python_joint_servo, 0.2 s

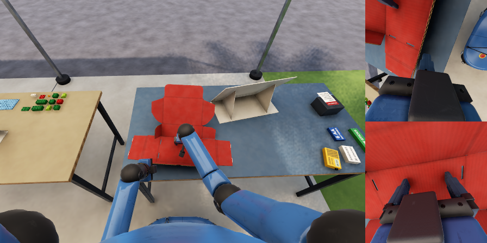R joints -26 18 73 -7 -77 29, 554 -18 798, 26 -1 -96, -5 -100 0, 93. L joints -7 -21 117 8 -69 -83, 398 146 832, 44 -19 -88, -90 -6 -44, 0. Torso joints 717. Base. Head 0 54. Camera 99 0 1634, 59 0 -81, 0 -100 0
right.servo_j([-0.446, 0.310, 1.266, -0.128, -1.346, 0.510])
right.gripper.move(0.093)
left.servo_j([-0.123, -0.367, 2.048, 0.145, -1.205, -1.455])
left.gripper.move(0.000)
torso.move(0.717)
base.move(0.000, 0.000, 0.000)
head.move(-0.001, 0.943)

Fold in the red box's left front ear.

right.servo_j([-0.446, 0.312, 1.230, -0.127, -1.323, 0.503])
right.gripper.move(0.094)
left.servo_j([0.080, -0.299, 1.965, 0.320, -1.332, -1.614])
head.move(0.001, 0.943)
